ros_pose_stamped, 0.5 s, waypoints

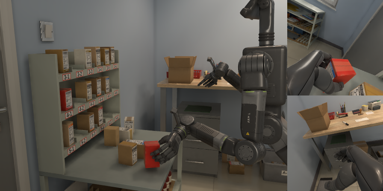R 448 -422 962, 77 0 -64, 0 -100 0, 75, tips 15 2 125, 21 92 125, 4 92 125, -13 92 121, -28 94 108. L 379 400 782, 70 54 -47, 61 -79 0, 46, tips 15 -13 124, 21 -74 126, 4 -75 125, -12 -75 122, -28 -88 110. Base. Camera -130 1323 1237, 50 -84 -19, -86 -51 -1
right_pose: {position: {x: 0.4477, y: -0.4224, z: 0.9619}, orientation: {x: 0.907, y: 0.001, z: 0.422, w: 0.001}}
right_gripper: {position: 0.0752}
right_thumb: {thumb_x: 0.0151, thumb_y: 0.0016, thumb_z: 0.1247}
right_index: {index_x: 0.0209, index_y: 0.0918, index_z: 0.1255}
right_middle: {middle_x: 0.0043, middle_y: 0.0919, middle_z: 0.1250}
right_ring: {ring_x: -0.0128, ring_y: 0.0923, ring_z: 0.1215}
right_little: {little_x: -0.0280, little_y: 0.0937, little_z: 0.1076}
left_pose: {position: {x: 0.3787, y: 0.4001, z: 0.7822}, orientation: {x: -0.811, y: -0.278, z: -0.488, w: 0.164}}
left_gripper: {position: 0.0460}
left_thumb: {thumb_x: 0.0150, thumb_y: -0.0132, thumb_z: 0.1243}
left_index: {index_x: 0.0212, index_y: -0.0737, index_z: 0.1255}
left_middle: {middle_x: 0.0038, middle_y: -0.0746, middle_z: 0.1246}
left_ring: {ring_x: -0.0124, ring_y: -0.0747, ring_z: 0.1215}
left_little: {little_x: -0.0277, little_y: -0.0877, little_z: 0.1097}
base: {forward: 0.0000, left: 0.0000, turn_left: 0.000}

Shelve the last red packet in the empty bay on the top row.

right_pose: {position: {x: 0.4470, y: -0.4228, z: 0.9621}, orientation: {x: 0.907, y: 0.001, z: 0.421, w: 0.001}}
right_gripper: {position: 0.0758}
right_thumb: {thumb_x: 0.0152, thumb_y: 0.0009, thumb_z: 0.1246}
right_index: {index_x: 0.0208, index_y: 0.0919, index_z: 0.1255}
right_middle: {middle_x: 0.0043, middle_y: 0.0920, middle_z: 0.1251}
right_ring: {ring_x: -0.0127, ring_y: 0.0927, ring_z: 0.1214}
right_little: {little_x: -0.0277, little_y: 0.0941, little_z: 0.1073}
left_pose: {position: {x: 0.4300, y: 0.4062, z: 0.8923}, orientation: {x: -0.811, y: -0.278, z: -0.488, w: 0.164}}
left_gripper: {position: 0.0312}
left_thumb: {thumb_x: 0.0159, thumb_y: -0.0276, thumb_z: 0.1223}
left_index: {index_x: 0.0210, index_y: -0.0629, index_z: 0.1234}
left_middle: {middle_x: 0.0038, middle_y: -0.0711, middle_z: 0.1237}
left_ring: {ring_x: -0.0124, ring_y: -0.0731, ring_z: 0.1208}
left_little: {little_x: -0.0278, little_y: -0.0894, little_z: 0.1095}
base: {forward: -0.0004, left: 0.0000, turn_left: 0.000}
